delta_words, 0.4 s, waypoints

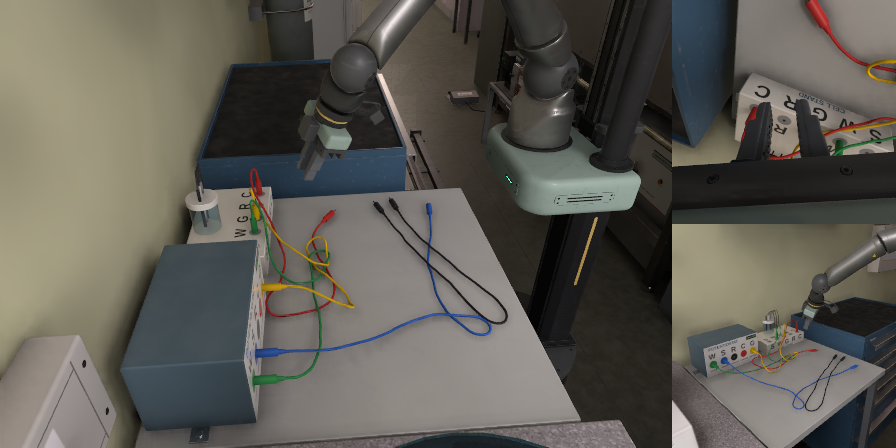R -72 464 854, -42 90 12, 38 30 -88, 20. Camera 587, -2 57 82, 100 3 0

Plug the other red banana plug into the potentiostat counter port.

R right 20 up 2 near 10 tipaway 9 ccw 12 tipright 22
